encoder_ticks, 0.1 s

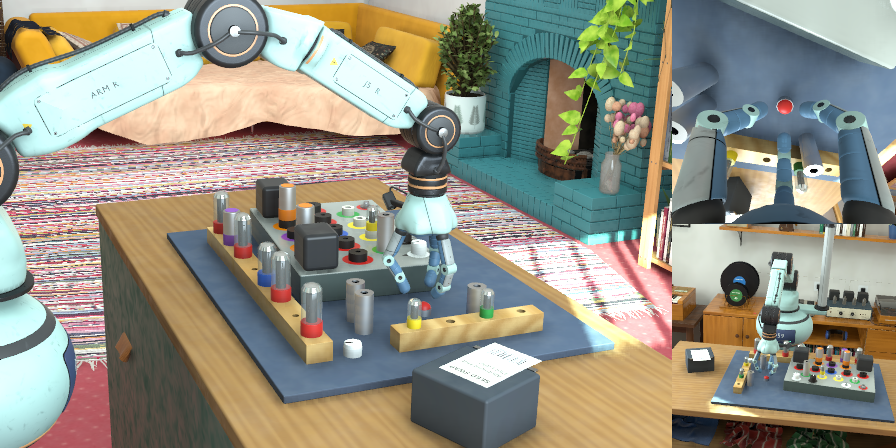R joints 2 54 64 0 57 14, 638 -26 63, 0 -1 -100, 96 -27 1, 42, tips 0 -29 146, 25 14 147, -25 15 146. Torso joints 311. Base. Camera -61 -1370 646, 36 88 -31, 93 -37 1
2073,2659,2780,2045,2693,2206,42,0,-29,146,25,14,147,-25,15,146,311,0,0,2048

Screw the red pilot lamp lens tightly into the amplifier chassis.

2071,2663,2778,2044,2692,2196,42,0,-29,146,25,15,147,-25,15,146,311,0,0,2048
